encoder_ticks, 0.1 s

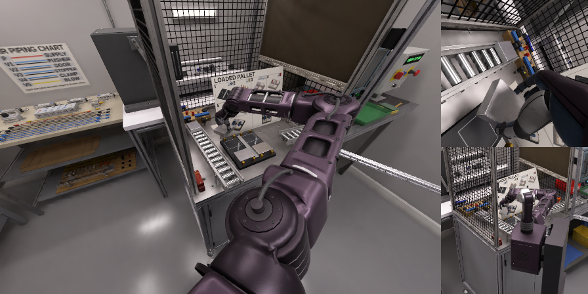R joints 66 107 -73 104 69 -53 23, 352 -565 117, -10 -21 -97, 94 -33 -2, 36, tips 15 8 105, 14 75 105, 5 38 52, -8 35 47, -18 35 43. Torso joints 686. Base. Head -60 43. Camera 91 -76 512, 36 -63 -68, -87 -50 0
2796,3262,1215,3231,2829,1448,2312,36,15,8,105,14,75,105,5,38,52,-8,35,47,-18,35,43,686,0,0,2048,1363,2537

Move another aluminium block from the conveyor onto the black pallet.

2831,3266,1182,3252,2754,1397,2434,21,17,41,96,16,40,98,5,38,52,-9,35,48,-18,35,43,687,0,0,2048,1364,2537
